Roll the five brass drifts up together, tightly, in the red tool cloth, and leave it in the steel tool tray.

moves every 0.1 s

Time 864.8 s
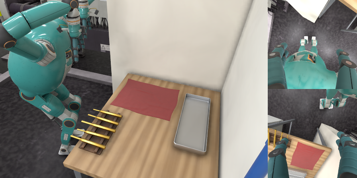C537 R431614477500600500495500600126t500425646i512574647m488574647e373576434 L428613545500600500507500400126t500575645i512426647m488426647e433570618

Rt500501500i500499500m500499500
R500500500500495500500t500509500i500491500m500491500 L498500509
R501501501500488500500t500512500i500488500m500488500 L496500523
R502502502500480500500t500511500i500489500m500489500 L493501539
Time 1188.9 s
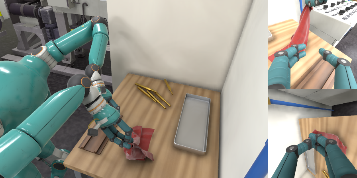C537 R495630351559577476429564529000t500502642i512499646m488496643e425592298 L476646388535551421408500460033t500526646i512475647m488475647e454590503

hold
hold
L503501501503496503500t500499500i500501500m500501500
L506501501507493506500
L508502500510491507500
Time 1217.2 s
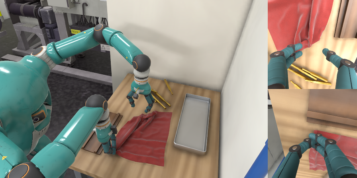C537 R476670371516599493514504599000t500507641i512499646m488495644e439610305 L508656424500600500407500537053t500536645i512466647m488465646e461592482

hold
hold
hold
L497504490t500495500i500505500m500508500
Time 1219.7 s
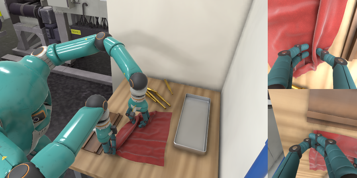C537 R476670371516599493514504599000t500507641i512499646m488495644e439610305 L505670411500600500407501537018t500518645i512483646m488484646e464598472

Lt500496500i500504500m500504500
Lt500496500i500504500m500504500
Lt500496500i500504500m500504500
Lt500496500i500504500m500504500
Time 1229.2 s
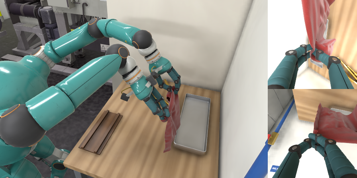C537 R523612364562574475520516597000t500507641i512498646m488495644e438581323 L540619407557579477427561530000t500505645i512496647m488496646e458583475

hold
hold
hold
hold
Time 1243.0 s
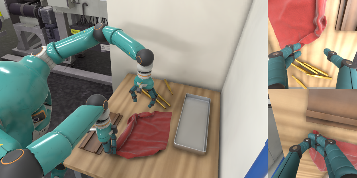C537 R477670371516599493513505599000t500507641i512496645m488495644e437601307 L511653429500600500407500537060t500539645i512462647m488462647e461591484

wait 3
Lt500499500i500501500m500501500
Lt500491500i500509500m500509500
Lt500488500i500512500m500512500
Lt500488500i500512500m500512500
Lt500488500i500512500m500512500
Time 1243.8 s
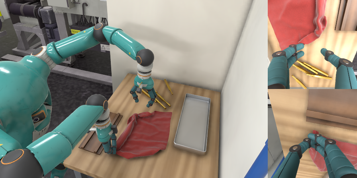C537 R477670371516599493513505599000t500507641i512496645m488495644e437601307 L511653429500600500407500537040t500529645i512472647m488472647e461591484

Lt500496499i500503499m500504499
Lt500488496i500510497m500510497
Lt500498499i500502499m500502499
Lt500490497i500508498m500508498
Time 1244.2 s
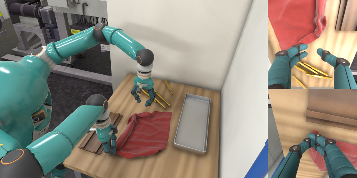C537 R477670371516599493514505599000t500507641i512496645m488495644e437601307 L511653429500600500407500537021t500519643i512480645m488481645e461591484

Lt500502503i500500502m500499502
Lt500498500i500502500m500502500
Lt500492497i500507498m500507498
Lt500503501i500498501m500498501
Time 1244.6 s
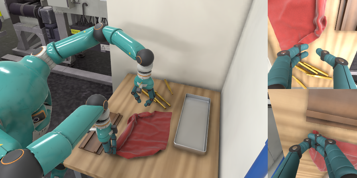C537 R477670371516599493513505599000t500507641i512496645m488495644e437601307 L511653429500600500407500537016t500517643i512483645m488483645e461591484

Lm500497501
Li500495502
Lt500503501
hold
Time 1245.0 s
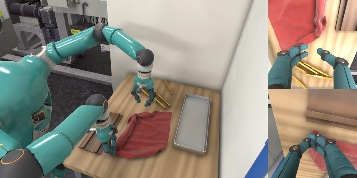C537 R477670371516599493513505599000t500507641i512496645m488495644e437601307 L511653429500600500407500537023t500521645i512480647m488481646e461591484

L500502500500505500500
L500506499500513500500
L499508499500517500500
L499509500500518500500
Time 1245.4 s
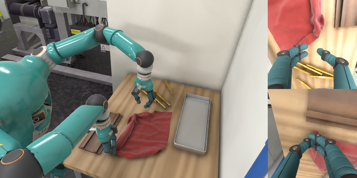C537 R477670371516599493514504599000t500507641i512496645m488495644e437601307 L511656429500600500414500552023t500521645i512480647m488480646e461593484

L499509500500519500500
L499509499500519500500
L499507498500516500500e503511503
L499505498500511500500e508526505
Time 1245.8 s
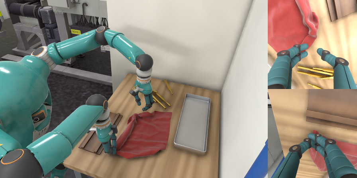C537 R477670371516599493513504599000t500507641i512496645m488495644e437601307 L511659428500600500432500573023t500521645i512480647m488480646e463597485

Re500499501 L499504498500507500500e510543506
L501503500500504500500e509546503
L501501502e504527502
L500499501500500500500
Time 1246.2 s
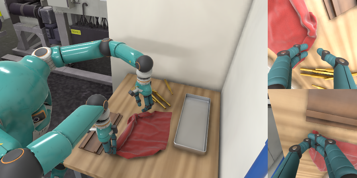C537 R477670371516599493513504599000t500507641i512496645m488495644e437600307 L511660428500600500437500578023t500521645i512480647m488480646e466613487

R499500500
hold
hold
hold
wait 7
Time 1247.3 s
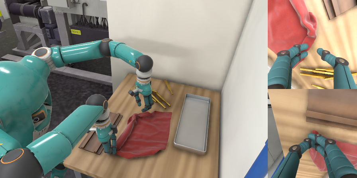C537 R477670371516599493513505599000t500507641i512496645m488495644e437600307 L511660428500600500437500578023t500521645i512480647m488480646e466613487

hold
hold
hold
hold
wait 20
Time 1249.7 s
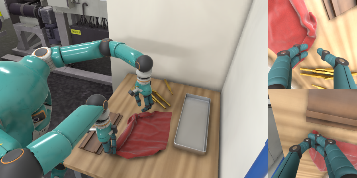C537 R477670371516599493513505599000t500507641i512496645m488495644e437600307 L511660428500600500437500578023t500521645i512480647m488480646e466613487

L499508499500496500500
L499516498499492500500
L499518498499494500500
L500515499500497500500
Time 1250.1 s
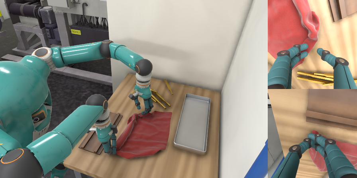C537 R477670371516599493513505599000t500507641i512496645m488495644e437600307 L510666428500600499431501573023t500521645i512480647m488480646e466615488

L500511500
L500509500
hold
hold
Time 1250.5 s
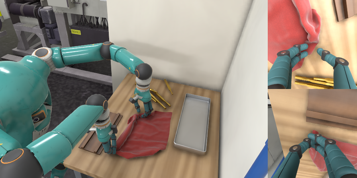C537 R477670371516599493513505599000t500507641i512496645m488495644e437600307 L510670428500600500431500572023t500521645i512480646m488480646e466617488

L500500500
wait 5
Li500499500
Lt500495500i500505500m500504500
hold
Lm500504500
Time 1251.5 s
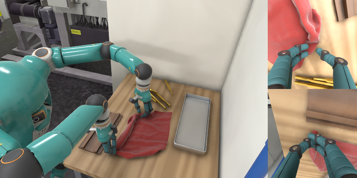C537 R477670371516599493513505599000t500507641i512496645m488495644e437600307 L510669428500600500431500572018t500518645i512483647m488483646e466617488

Lt500495500i500505500m500504500
Lt500495500i500505500m500504500
Li500505500m500504500
Lt500495500i500505500m500504500
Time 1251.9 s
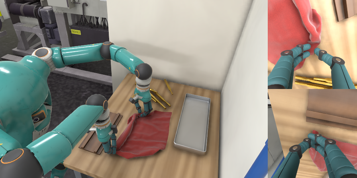C537 R477670371516599493513505599000t500507641i512496645m488495644e437600307 L510669428500600500431500572008t500512645i512488647m488487646e466617488

L500501500t500495500i500505500m500504500
Li500505500m500504500
L500502500t500495500i500505500m500504500
Lt500495500i500505500m500504500
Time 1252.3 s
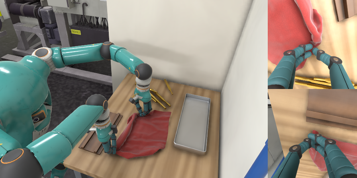C537 R477670371516599493513505599000t500507641i512496645m488495644e437600307 L510670428500600500431500572000t500508645i512492647m488491646e466617488

Lt500495500i500505500m500504500
Lt500495500i500505500m500505500
Li500505500m500505500
Lm500506499
Lt500495498i500504498m500503499
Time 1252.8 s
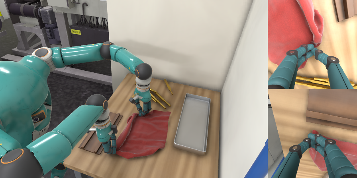C537 R477670371516599493513504599000t500507641i512496645m488495644e437600307 L510669428500600499431501572000t500504647i512497648m488495647e466617488

Lt500489495i500509496m500507497
L499502500t500484492i500512494m500511495
L500501500t500484491i500513494m500512494
hold
hold
Li500512494
L500502500
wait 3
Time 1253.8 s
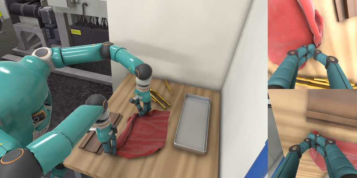C537 R477670371516599493513504599000t500507641i512496645m488495644e437600307 L510670428500600500431500572000t500500645i512499647m488497646e466617488

hold
hold
hold
L500501501
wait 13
L500502500
hold
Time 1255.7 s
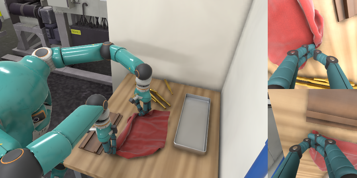C537 R477670371516599493513504599000t500507641i512496645m488495644e437600307 L510670428500600500431500572000t500500645i512499646m488497646e466617488

L499503504
L498503508500499500500
L497503511
L497503512500499500500
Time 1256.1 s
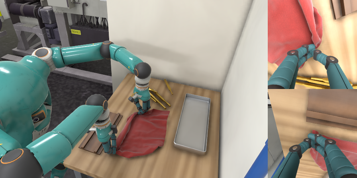C537 R477670371516599493513504599000t500507641i512496645m488495644e437600307 L509670431500600499430501571000t500500644i512500646m488497646e466618491

L497503512501498500500
L497503512
L497503513500499501500
L497503513500498501500
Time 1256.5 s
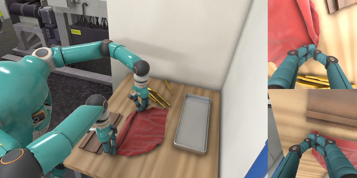C537 R477670371516599493513504599000t500507641i512496645m488495644e437600307 L508670436500600499428501570000t500499644i512500646m488497646e464618495

L497503512
L497503512501499500500
L497503512500499500500
L497503513500498500500
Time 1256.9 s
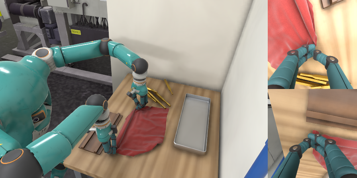C537 R477670371516599493513504599000t500507641i512496645m488495644e437600307 L507670440500600499427501569000t500499644i512500646m488497646e463618500

L497503513
L498504511501499501500
L499504507
hold
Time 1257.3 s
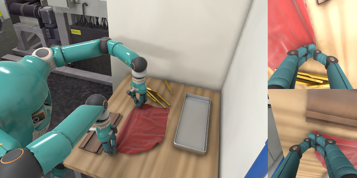C537 R477670371516599494513504599000t500507641i512496645m488495644e437600307 L506670443500600499426501567000t500499644i512499646m488497646e462618503

hold
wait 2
L500496502501496500500
L501488501501493500500
L502485498500490500500
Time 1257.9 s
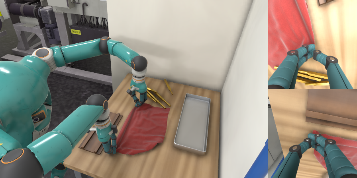C537 R477670371516599494513504599000t500507641i512496645m488495644e437600307 L506669443500600500423500564000t500499644i512499646m488498646e462616503

Rt500512492 L502487494500488500500
L502491493500487500500
L502496492500486500500
L502498492500487500500
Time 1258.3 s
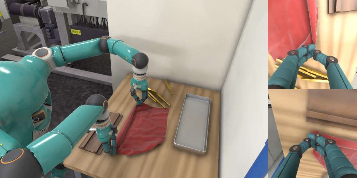C537 R477670371516599493514505599000t500507641i512496645m488495644e437600307 L507664441500600499412500547000t500499644i512500646m488498646e463615500

L502499494500490500500
L501499497500494500500
hold
hold
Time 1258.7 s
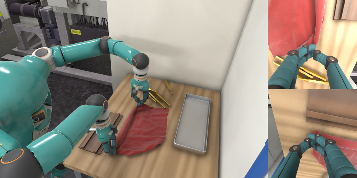C537 R477670371516599493514505599000t500507641i512496645m488495644e437600307 L507663439500600499407500538000t500498644i512500646m488499646e463614498

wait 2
Lt500490494i500509495m500508496
Lt500500498i500500498m500500498
Lt500514501i500488500m500488500
Lt500520502i500485500m500483501
Lt500520503i500486501
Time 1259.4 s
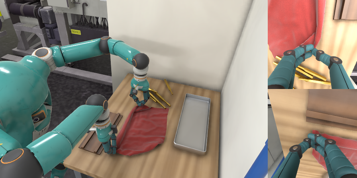C537 R477670371516599493513505599000t500507641i512496645m488495644e437600307 L507663439500600499407500538003t500510644i512492645m488488646e463614498

Li500486502
hold
Lm500498500
hold
hold
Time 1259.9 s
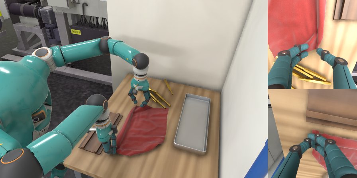C537 R477670371516599493513505599000t500507641i512496645m488495644e437600307 L507663439500600499407500538021t500520646i512481647m488481646e463614498

hold
hold
hold
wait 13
L493503502t500502500i500498500m500498500
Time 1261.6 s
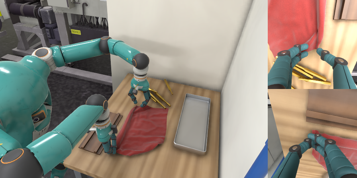C537 R477670371516599493513504599000t500507641i512496645m488495644e437600307 L507664439500600499407500538021t500520646i512481647m488481646e463614498

L486506504
L488509504
L494511502
L498511501
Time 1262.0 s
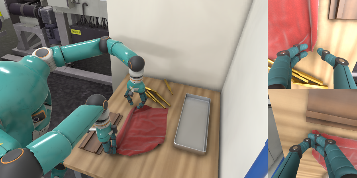C537 R477670371516599493513504599000t500507641i512496645m488495644e437600307 L503668440500600500407500538025t500522646i512480647m488479647e462616502

L500509500
L500505500
hold
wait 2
Lt500496500i500503500m500503500
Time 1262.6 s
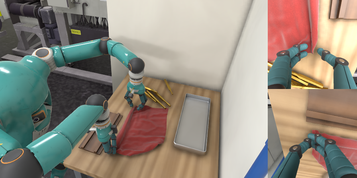C537 R477670371516599493514505599000t500507641i512496645m488495644e437600307 L503670440500600499407500538025t500522646i512480647m488479647e462617502

L500501501t500494500i500505500m500505500
Li500505500
Lt500494500i500505500m500505500
Lt500494500i500505500m500505500
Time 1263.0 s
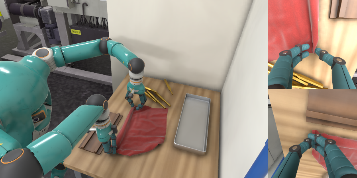C537 R477670371516599493513505599000t500507641i512496645m488495644e437600307 L503670440500600499407500538013t500515646i512485647m488485647e462617503

Lt500494500i500505500m500505500
L500501500t500494500i500505500m500505500
Lt500494500i500505500m500505500
Lt500494500i500505500m500505500
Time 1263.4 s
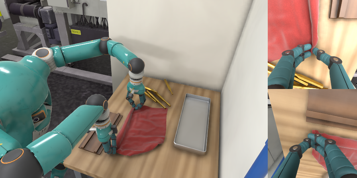C537 R477670371516599493513505599000t500507641i512496645m488495644e437600307 L503670440500600499407500538001t500508646i512490647m488490647e462617503

L500502500t500494500i500505500m500505500
Lt500494500i500506500m500505500
Li500506500m500506500
L500502500t500497498i500502499m500507499
L500502500t500495498i500503499m500505499
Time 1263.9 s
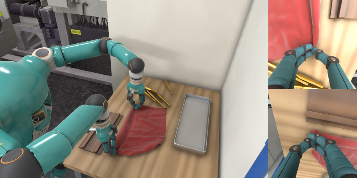C537 R477670371516599493513504599000t500507641i512496645m488495644e437600307 L503670440500600499407500538000t500507647i512492648m488494648e462617503

Lt500486494i500510496m500509496
L499501500t500478488i500516493m500515492
Lt500471482i500522489m500521488
hold
Lt500473483
L500502500m500519490
hold
hold
hold
L500501500
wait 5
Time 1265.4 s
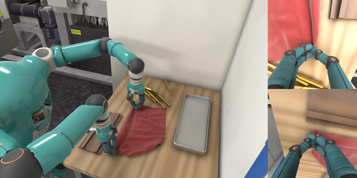C537 R477670371516599493513504599000t500507641i512496645m488495644e437600307 L503670440500600499407500538000t500504646i512493647m488496647e462617502

hold
hold
hold
hold
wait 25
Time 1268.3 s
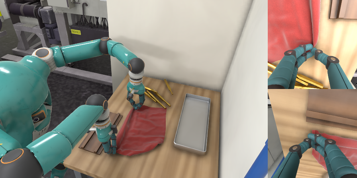C537 R477670371516599493513505599000t500507641i512496645m488495644e437600307 L503670440500600499407500538000t500504646i512493647m488496647e462617502

hold
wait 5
R501495499500500499500 L500496499500500499500
R501488499500500498500 L500490498499500498500
R500481498499500498500 L501482497499500497500
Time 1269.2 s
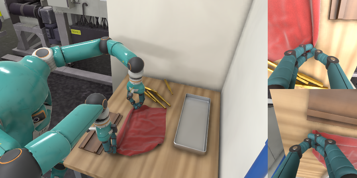C537 R477667371517598493514504599000t500507641i512496645m488495644e437599307 L503668440501600499407502538000t500503646i512493647m488497646e462616503

R501475498499500497500e494486500 L501477496499500496500
R503470496498500496500e493484500 L503472494498500495500
R505466495498500495500e492485499 L505469493497500494500
R507465495498501494500e493485501 L509469493497500493500t500475484
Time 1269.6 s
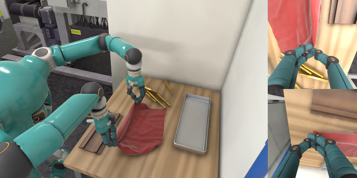C537 R478654369523597491514506599000t500507641i512496645m488495644e433593306 L504656437509600496408510537000t500503646i512493647m488498646e461611502

R510466494497501493500 L511471493497500493500
R512466493497500493500 L513471492497500493500
R512466493497500493500 L514471492497500492500
R512465493497500492500 L514471492497500492500
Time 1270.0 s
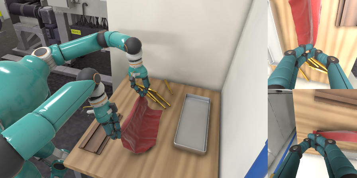C537 R484639366533593487515509598000t500507641i512496645m488495644e431587307 L510643434520598492410522537000t500503646i512493647m488498646e461606500

R512466494497500492500 L513471492497500492500
R513467493497500493500 L514472492497500492500
R513468493496500493500e495488504 L515473492497500492500
R516471493497500493500e496489504 L517477491496500491500
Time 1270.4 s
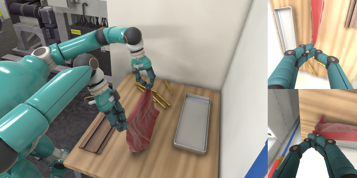C537 R490624363543588482516512598000t500507641i512496645m488495644e429583308 L517630430531594487413534535000t500503646i512493647m488498646e461601497

R519475492497500493500 L519481491496500491500
R521481491497500493500 L521484491497500492500
R522486490497500494500 L523488491497500493500
R522490491498500494500 L523492490497500493500
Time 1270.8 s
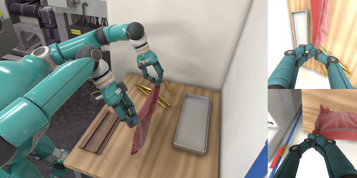C537 R499615359552583479517514597000t500507641i512496645m488495644e429581309 L526623426542589482418546534000t500503646i512493647m488499646e462599493

R522493492498500495500 L522495491497500493500
R522495492498500495500 L522496492498500493500
R522496491498500495500 L522497492498499494500
R521496491498500495500 L521497491497500494500
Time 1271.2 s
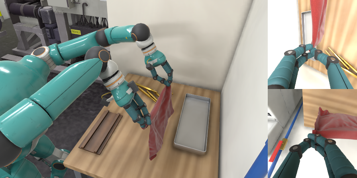C537 R509612355558578476519516597000t500507641i512496645m488495644e430582311 L536621422551584479422555531000t500503646i512493647m488499645e463599488

R520496492498500496500 L520498492497500494500
R516496494499500497500 L516498494498500495500
R512497496499500497500 L512499496499500496500
L506499498
